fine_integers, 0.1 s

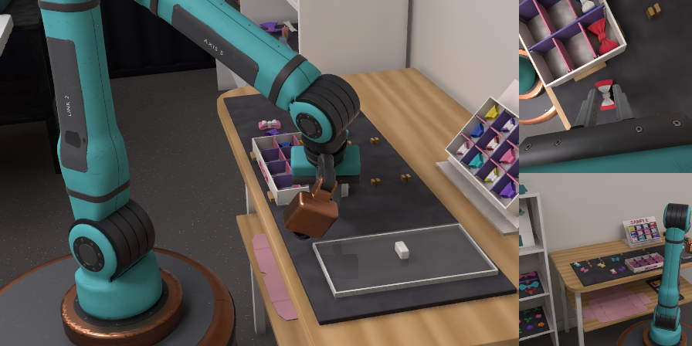R 514 -69 34, -6 37 -93, 99 16 0, 25. Camera 676 -1183 658, -22 87 -45, 97 22 -5
51377,-6935,3407,-18301,-21585,-3539,2506

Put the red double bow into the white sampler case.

51452,-6964,3303,-18307,-21593,-3534,2206
